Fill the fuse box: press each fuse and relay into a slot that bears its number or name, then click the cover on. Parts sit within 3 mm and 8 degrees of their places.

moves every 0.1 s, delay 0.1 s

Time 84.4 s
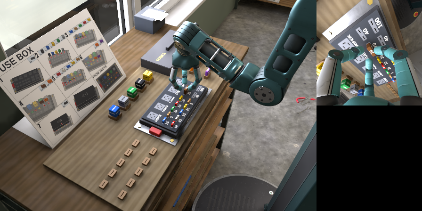C545 R522666446504600494496494400029t500476653i519511652m480512652e572627396

R510487539502499501500t500502500m501499500
R512491545502499501500
R513496549502499501500
R513501549502499501500
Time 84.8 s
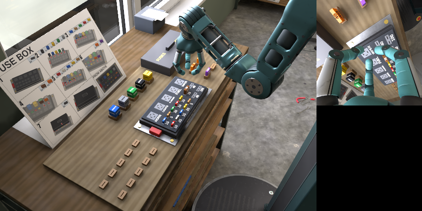C545 R526662461502600496497496400028t500478653i520511652m481511652e569626401

R513508548502499501500
R512515544503499501500
R508523531503499501500
R504526517502499501500
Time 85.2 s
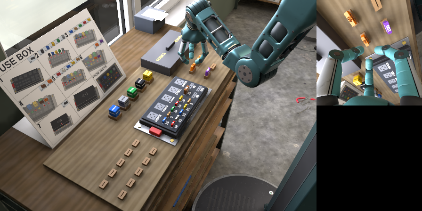C545 R531667481501600499498499400027t500478653i519511652m481511652e567624410

R502523506
R500516501
R500509499
hold
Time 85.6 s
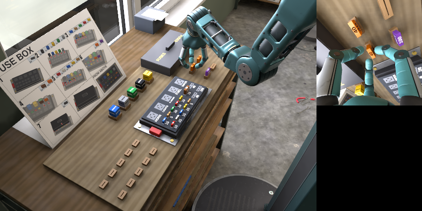C545 R532675484500600499499499400027t500478653i519511652m481511652e567624411

hold
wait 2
Rt500503500i498499500m502499500
Rt500505500i496498500m504498500
Rt500505500
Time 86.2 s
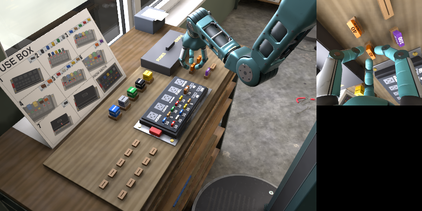C545 R532675483500600500499500400025t500480653i519511652m482511652e567624410

R501500500t500505500i496498500m504498500
Rt500505500i496498500m504498500
Rt500505500i496498500m504498500
Rt500505500i496498500m504497500
